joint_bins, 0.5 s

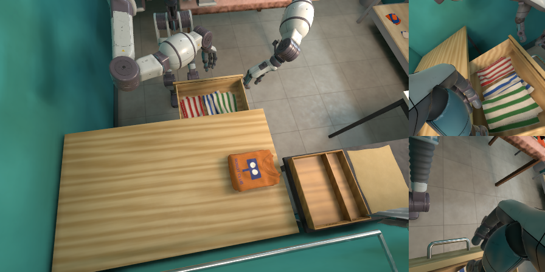R joints 112 7 -104 132 67 -63 -17, 309 183 842, 39 -3 -92, -71 62 -33, 30, tips 21 33 153, 30 83 155, 6 83 154. L joints 108 92 -90 119 118 -57 -66, 515 402 912, 6 -1 -100, -19 98 -2, 34, tips 21 -31 153, 30 -85 154, 5 -85 154. Torso joints 415. Base. Camera 1108 -3 1814, -32 8 -94, 16 99 3

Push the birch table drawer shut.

133 112 120 128 133 120 111 60 128 129 128 128 128 128 128 127 128 126 139 129 128 130 135 127 74 128 128 128 128 128 128 128 128 128 128 128 128 128
